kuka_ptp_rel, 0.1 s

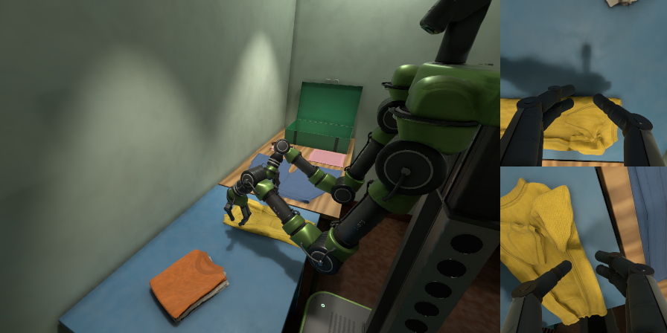R joints 1 11 111 39 -104 123, 521 -160 102, 0 0 -100, -31 -95 0, 34, tips 0 -26 146, 12 25 147, -12 25 147. L joints -16 13 108 -9 -82 -168, 568 95 102, 0 0 -100, 100 -4 0, 27, tips 0 23 146, 12 -21 146, -12 -21 146. Torso joints 579. Base. Camera 210 761 742, 37 -81 -46, -90 -43 2

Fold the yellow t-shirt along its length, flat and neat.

R: PTP_REL {A1 0.39, A2 2.00, A3 -2.89, A4 -0.05, A5 0.92, A6 -0.37}
R: GRIP(33.7)
L: GRIP(27.3)
